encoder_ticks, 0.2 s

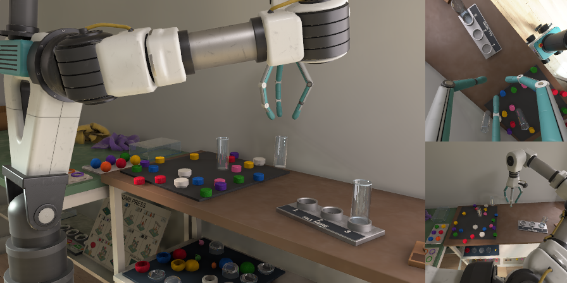R joints 108 46 -84 88 -82 105 112, 565 -205 221, 0 0 -100, -36 93 0, 51, tips 0 -32 200, 28 16 199, -28 16 199. Torso joints 269. Base. Camera -293 -916 388, 64 73 -21, 75 -66 0
3280,2573,1091,3048,1111,3244,3323,51,0,-32,200,28,16,199,-28,16,199,269,0,0,2048

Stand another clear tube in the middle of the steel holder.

3290,2449,1068,2994,1127,3212,3391,51,0,-32,200,28,16,199,-28,16,199,269,0,0,2048
